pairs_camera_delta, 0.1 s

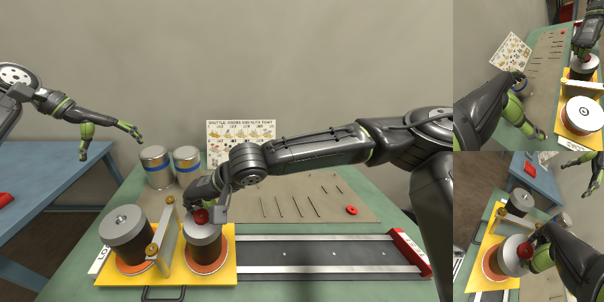R -68 172 409, -2 83 56, -94 -20 27, 22, tips 15 21 125, 15 72 125, 7 45 70, -10 42 62, -21 41 55. L -330 -2 446, 15 91 39, -77 36 -53, 96, tips 15 24 116, 21 -118 116, 4 -119 118, -13 -119 114, -28 -116 94. Base. Head 0 34. Camera 622, 0 -82 -57

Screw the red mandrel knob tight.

R: position x=-1 y=+0 z=-1 rotation rx=+0.0 ry=+0.1 rz=+0.0 grip=+4 thumb thumb_x=+2 thumb_y=-4 thumb_z=-1 index index_x=-1 index_y=+5 index_z=+0 middle middle_x=+0 middle_y=+0 middle_z=-1 ring ring_x=+0 ring_y=+0 ring_z=-1 little little_x=+0 little_y=+0 little_z=+0 | L: position x=+0 y=+0 z=+0 thumb thumb_x=+0 thumb_y=-1 thumb_z=+0 middle middle_x=+0 middle_y=-1 middle_z=-1 ring ring_x=+0 ring_y=+0 ring_z=+0 little little_x=+0 little_y=+0 little_z=+0 | base forward=+0 left=+0 turn_left=+0.0 | head pan=+0.1 tilt=+0.0
